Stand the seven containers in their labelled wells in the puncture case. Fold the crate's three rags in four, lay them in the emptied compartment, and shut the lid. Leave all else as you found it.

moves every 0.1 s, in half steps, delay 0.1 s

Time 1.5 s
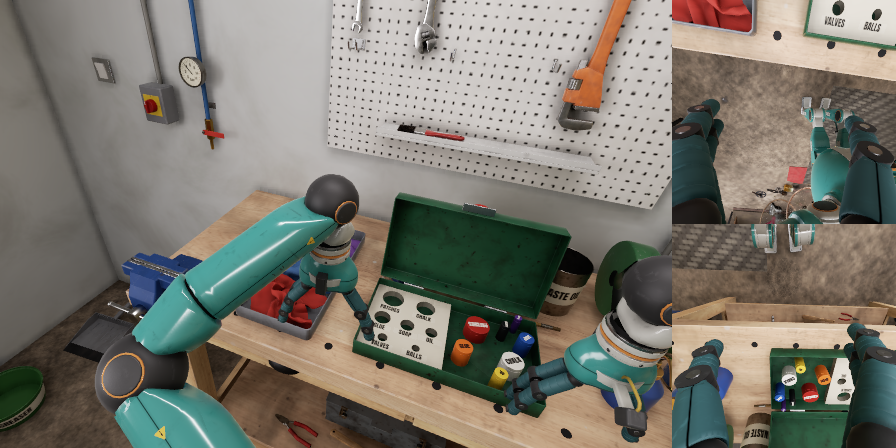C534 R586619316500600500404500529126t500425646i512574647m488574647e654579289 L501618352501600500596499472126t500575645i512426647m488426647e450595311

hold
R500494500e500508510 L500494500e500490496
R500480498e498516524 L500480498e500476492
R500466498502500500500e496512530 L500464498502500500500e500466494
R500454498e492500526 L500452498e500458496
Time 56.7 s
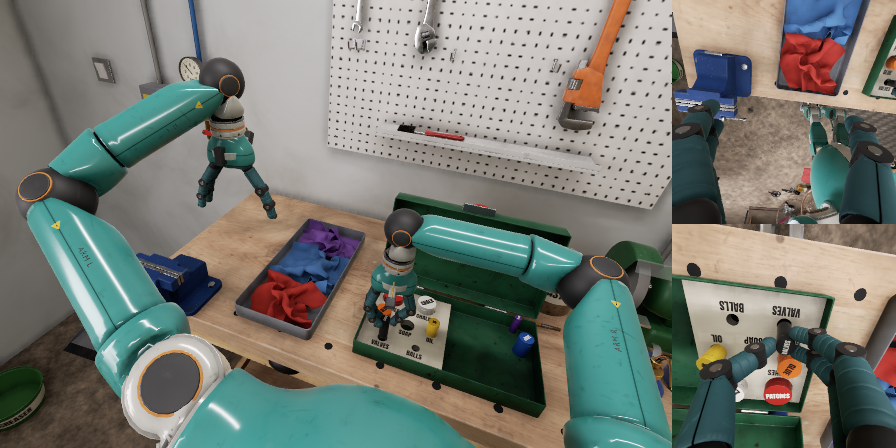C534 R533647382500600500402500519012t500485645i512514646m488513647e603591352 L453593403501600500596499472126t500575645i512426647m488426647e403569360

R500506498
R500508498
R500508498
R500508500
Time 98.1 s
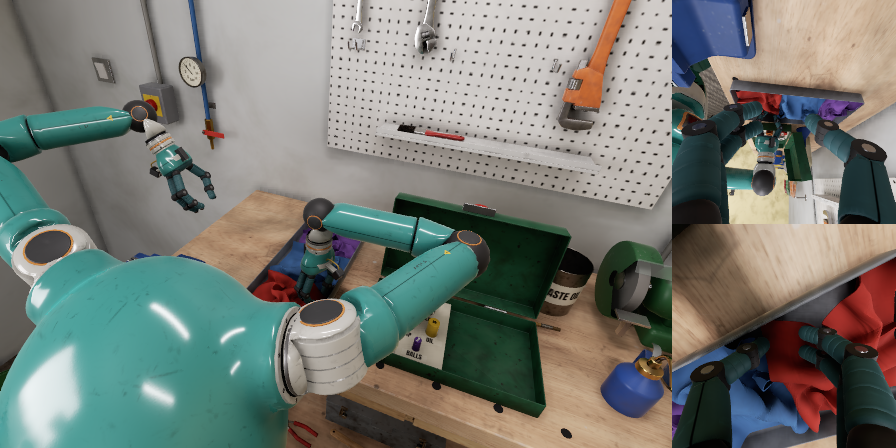C534 R495660411500600500428500431030t500476646i512523647m488523647e564603382 L420615445555582484528500596044t500531645i512470647m488470646e328576410

R500508498
R500508498
R500508500
R500508500
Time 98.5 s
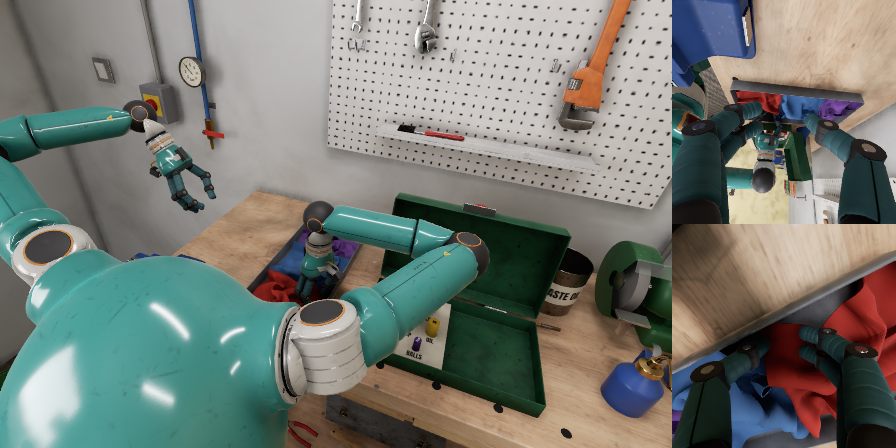C534 R495662411500600500428500431030t500476646i512523647m488523647e565604382 L420615445555582484528500596044t500531645i512470647m488470646e328576410

R500508500
R500500500
hold
hold
hold
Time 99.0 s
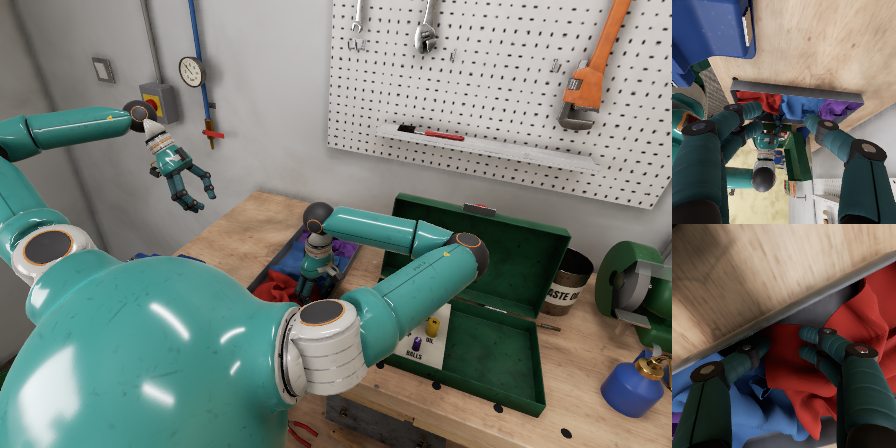C534 R495662411500600500428500431030t500476646i512523646m488523647e565604382 L420615445555582484528500596044t500531645i512470647m488470646e328576410

Rt500499500
hold
Rt500502500i500497500m500497500
R500502500t500508498i500494499m500494499
R500504500t500516494i500489496m500488496
R500506500t500521492i500485495m500485495
Rt500512496i500491497m500491497
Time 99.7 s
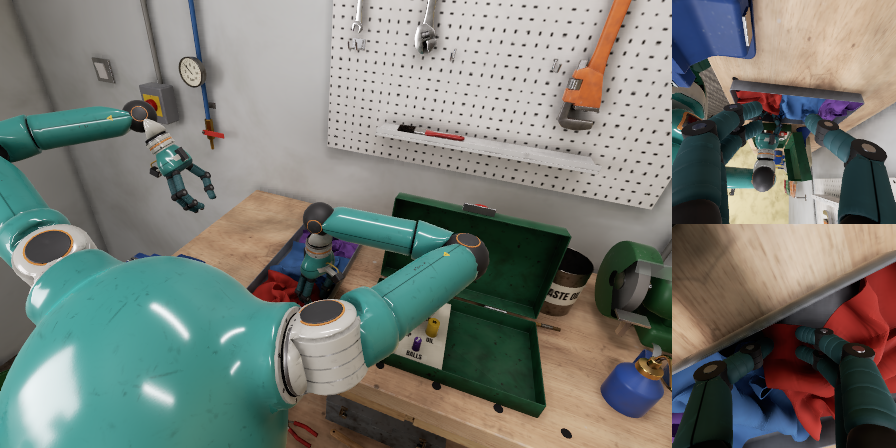C534 R495662411500600500428500431017t500483643i512518645m488518645e565604382 L420615445555582484528500596044t500531645i512470647m488470646e328576410

R500502500t500501501i500497501m500498501
R500504500t500496503i500501502
R500506500t500495503i500502502m500502502
Rt500496503i500503502
Rt500496502i500504502m500503502
Rt500496502i500504502
R500504500t500495502i500505502m500504502
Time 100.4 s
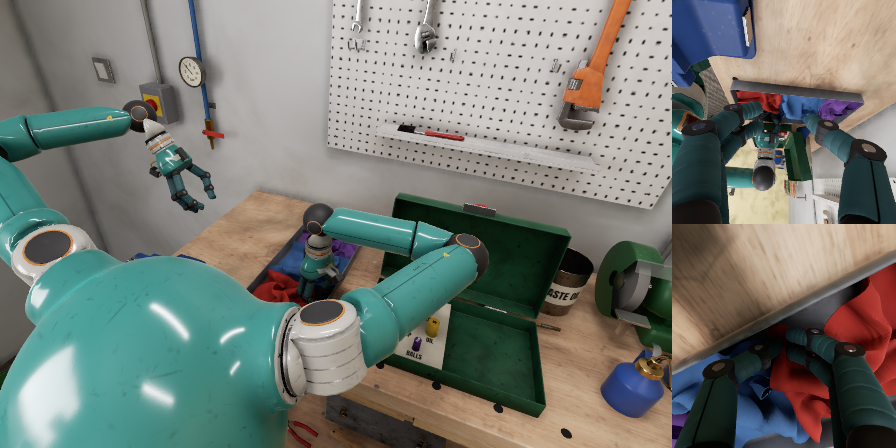C534 R495663411500600500428500431004t500490643i512511644m488511644e565605382 L420615445555582484528500596044t500531645i512470647m488470646e328576410

Rt500493502i500506502m500506502
Rt500492502i500507502m500507502
Rt500492502m500507502
Rt500493502i500507502m500507502
Rt500495502i500505502m500504502
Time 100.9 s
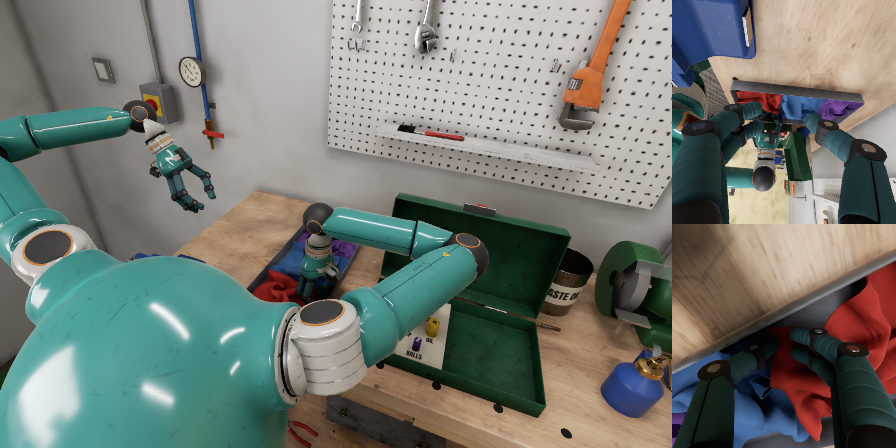C534 R495663411500600500428500431013t500484644i512515645m488515645e564605382 L420615445555582484528500596044t500531645i512470647m488470646e328576410

R502504500t500504499i500498500m500497499
Rt500512496i500492498m500491497
Rt500518492i500486495m500486495
Rt500515493m500487495
Rt500510496i500490497m500490497
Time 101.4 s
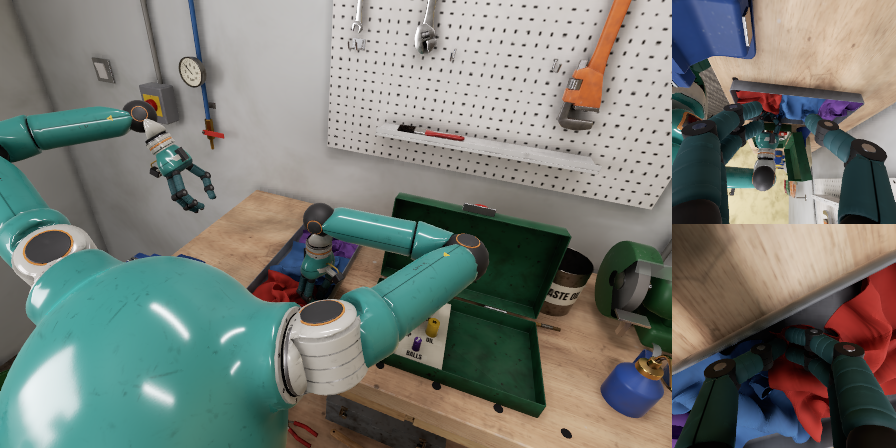C534 R495663411500600500428500431000t500495640i512508643m488508643e565605382 L420615445555582484528500596044t500531645i512470647m488470646e328576410

R500504500t500508497i500493498m500491497
Rt500506498i500494498m500493498
Rt500504499i500496499m500494499
R500506500t500502500i500498500m500497499
Rt500503500i500497500m500496499
Rt500509496i500492497m500491496
R500504500t500511495i500490496m500489496
Rt500512494m500488495
Ri500489496
Rt500513494m500488495
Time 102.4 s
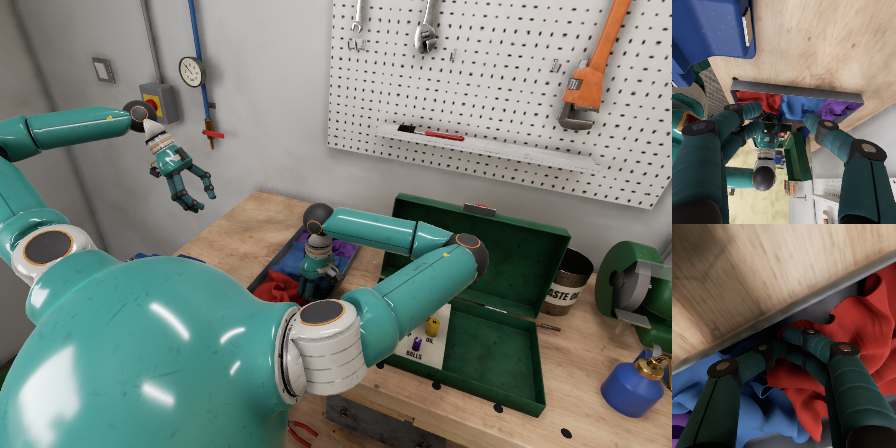C534 R495663411500600500428500431000t500495642i512506644m488507645e565605382 L420615445555582484528500596044t500531645i512470647m488470646e328576410

Ri500489495
Rm500487494
Rt500513493
Ri500488495
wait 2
R500504500
R500502500
R500498500
R500492500
R498484500m500486494
R498478500t500513493
